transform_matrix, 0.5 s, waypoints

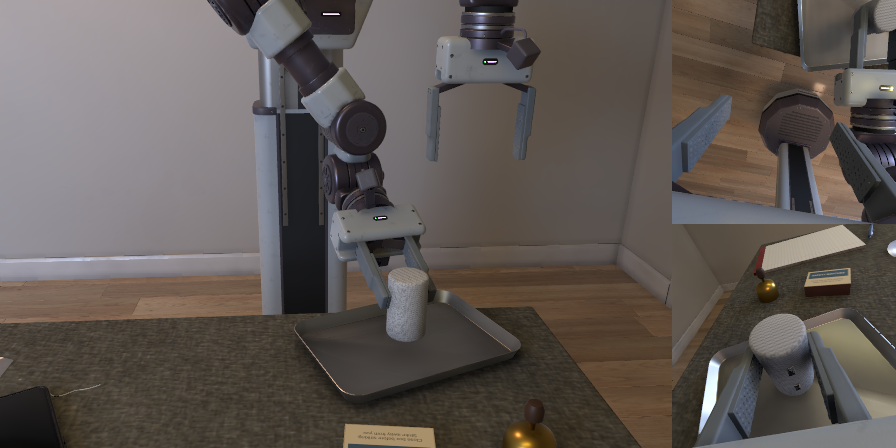R 608 111 64, 90 21 -38, 22 -97 0, 44. L 466 219 203, 0 0 -100, 0 -100 0, 104. Camera 1214 -17 388, -93 7 -35, 7 100 0
right matrix: 0.368 0.222 0.903 0.608 0.081 -0.975 0.207 0.111 0.926 -0.003 -0.377 0.064; gripper: 0.044
left matrix: 1.000 0.000 -0.002 0.466 0.000 -1.000 -0.001 0.219 -0.002 0.001 -1.000 0.203; gripper: 0.104

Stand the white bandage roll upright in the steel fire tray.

right matrix: 0.368 0.225 0.902 0.608 0.083 -0.974 0.209 0.109 0.926 -0.002 -0.377 0.063; gripper: 0.037
left matrix: 1.000 0.000 -0.001 0.466 0.000 -1.000 0.000 0.219 -0.001 0.000 -1.000 0.203
